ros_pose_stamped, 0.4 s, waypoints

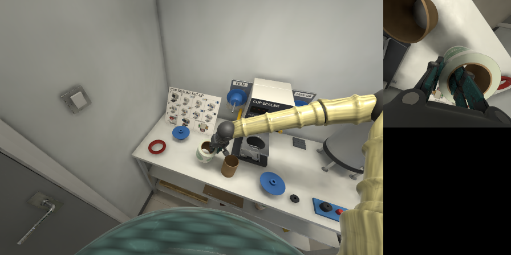R 632 -93 159, 26 12 -96, -13 99 9, 26. Base. Camera 131 5 842, 70 5 -72, 7 -100 0
pose: {position: {x: 0.6318, y: -0.0926, z: 0.1587}, orientation: {x: -0.056, y: 0.988, z: 0.052, w: 0.136}}
gripper: {position: 0.0258}
base: {forward: 0.0000, left: 0.0000, turn_left: 0.000}

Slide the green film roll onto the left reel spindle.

pose: {position: {x: 0.6357, y: -0.1084, z: 0.1904}, orientation: {x: 0.077, y: 0.943, z: 0.155, w: 0.284}}
gripper: {position: 0.0000}
